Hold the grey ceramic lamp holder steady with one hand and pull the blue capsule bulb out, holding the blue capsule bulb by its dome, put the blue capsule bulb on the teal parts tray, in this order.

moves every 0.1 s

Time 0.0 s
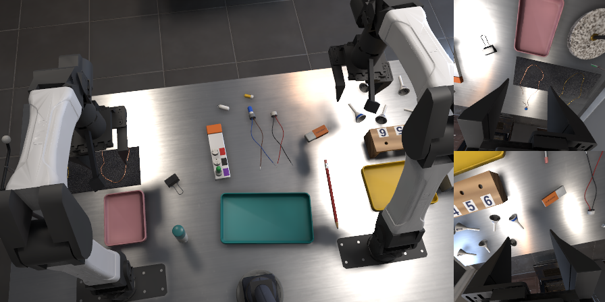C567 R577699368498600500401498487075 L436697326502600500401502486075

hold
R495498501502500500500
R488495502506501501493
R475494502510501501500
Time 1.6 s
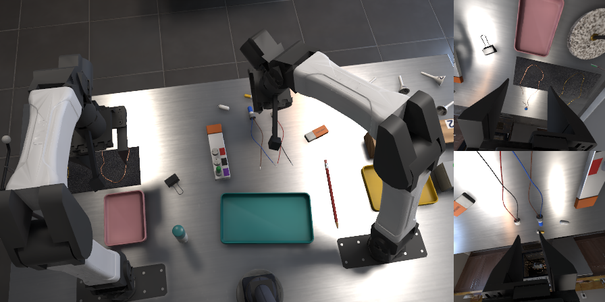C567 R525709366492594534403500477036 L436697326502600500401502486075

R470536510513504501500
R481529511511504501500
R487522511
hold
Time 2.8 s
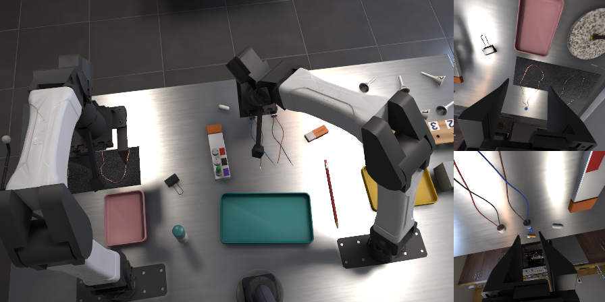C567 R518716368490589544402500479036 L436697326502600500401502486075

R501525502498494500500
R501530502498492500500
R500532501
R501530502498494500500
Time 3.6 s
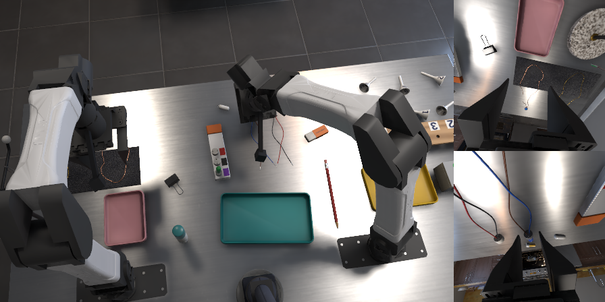C567 R519723369488589543404500473036 L436697326502600500401502486075

hold
hold
R505517504500500497496
R508519507501501495487
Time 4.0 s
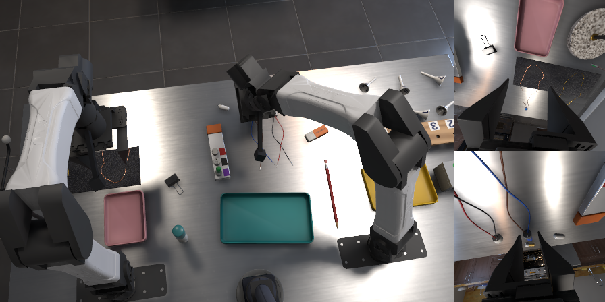C567 R518723369487589544404500473023 L436697326502600500401502486075

R508520508502501495500
R508519508
hold
hold
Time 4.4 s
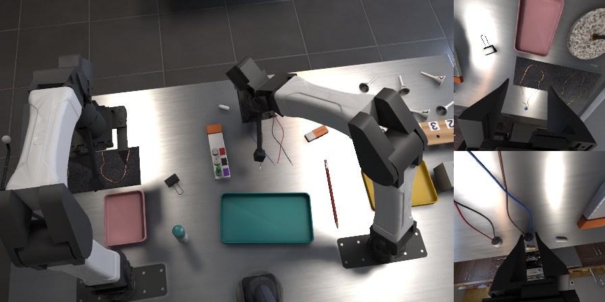C567 R519725370489589545404501473023 L436697326502600500401502486075

hold
R507512505501501496490
hold
hold
R507513504500501496494
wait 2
R507512504
R504507502500501498500
R500501501500501500500
R500500501
hold
R500500501
hold
R500499501 L501500501
R500489503501501501500 L509500506500499497500
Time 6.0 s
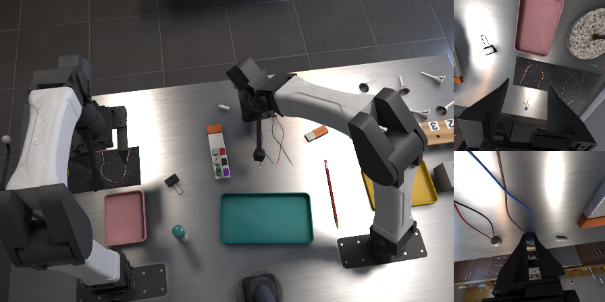C567 R518725370488588545404501473016 L436697326502600500401502486075

R499480503502501502500 L520501515501498493493
R499476502501501504500 L536500528503497488500
R499473500499501507500 L552500543506497483495
R497470500499501514500 L565497550507496478500
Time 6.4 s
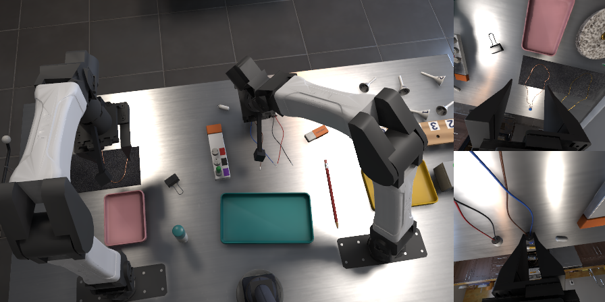C567 R519724370488589545404501473016 L442698330507600501401508485063

R496466501499502522500 L572495553508495475494
R496466501499502529500 L577494553508494474500
R495469500498502532500 L579493553507494473495
R492471499498501534500 L580493553506494472500
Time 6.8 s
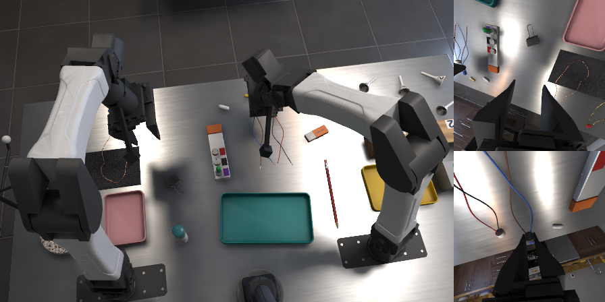C567 R520718370477587544404487475016 L457697340524597506404525485052

R488470498498500535500 L580494553506494472494
R487467497498499535500 L580494553506494471500
R487464497499499535500 L580495552506495471495
R488462497499499535500 L580495550506495471500
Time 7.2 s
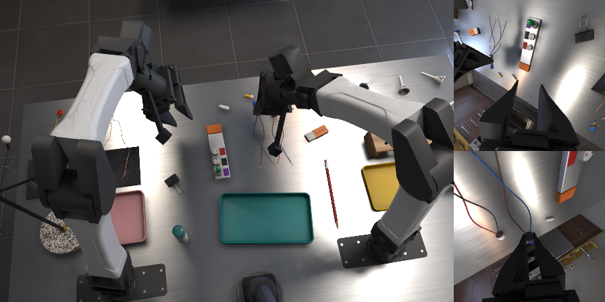C567 R521714368455580540411460479016 L480697354547588511414548483041

R490462495499499535500 L579496549506496472496
R492465494499498533500 L576499546506496473500
R493467494500498529500 L571502543506496474497
R493471496501498524500 L560509534504496478500
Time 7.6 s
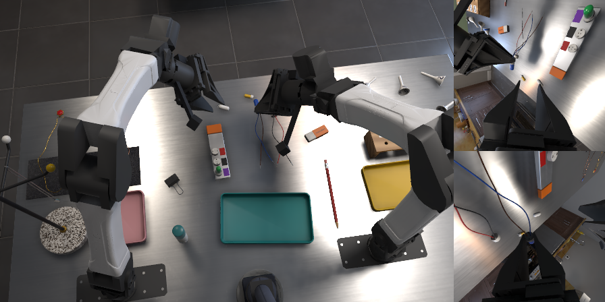C567 R521709367437567538423438482016 L499698364564576515427566482034

R493474498502498518500 L548515524501497482500
L534515515500497486500
R495480501503499510500 L522515508
L514513503
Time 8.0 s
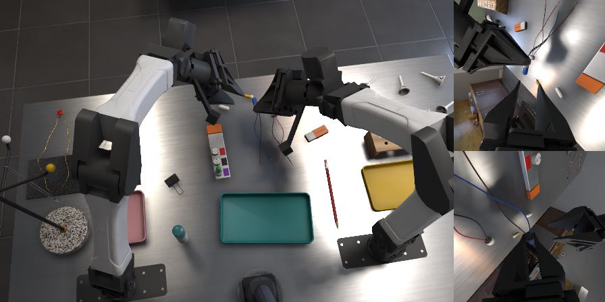C567 R519706366429560537431430481016 L510700370573566519436575482034

hold
hold
hold
L509510503499500499500
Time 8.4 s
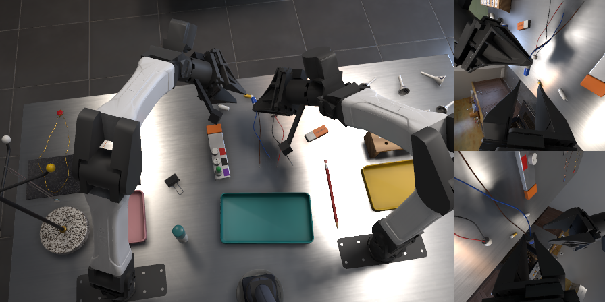C567 R519705366428559537432429481016 L511700371574564521438577482034

L512509506501499501500
L518512508502500501500
L523514508
L524515510503500502500
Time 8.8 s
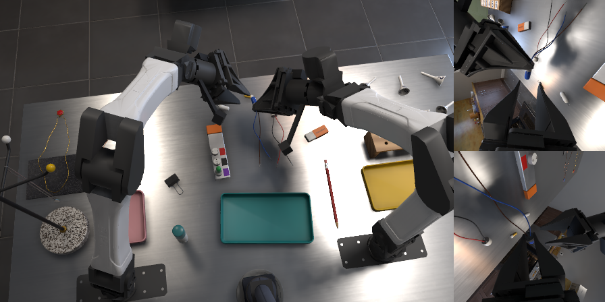C567 R519705366428559537432429481016 L514701371574564520438577483034

L521513511
L516509512
hold
L507503513
